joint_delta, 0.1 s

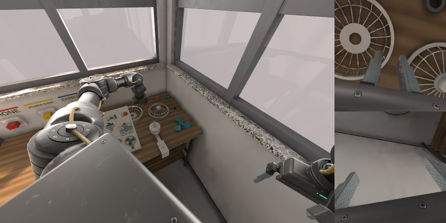R joints 127 23 -107 139 -63 21 -154, 356 -152 336, 0 0 -100, 0 100 0, 110. L joints 63 65 -73 69 -73 -25 -22, 503 660 98, 11 30 -95, 93 -37 0, 26. Torso joints 809. Base. Head 40 45. Camera 113 52 708, 55 45 -70, 64 -77 0

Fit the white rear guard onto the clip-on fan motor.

L476471489424560515445500 B500500500
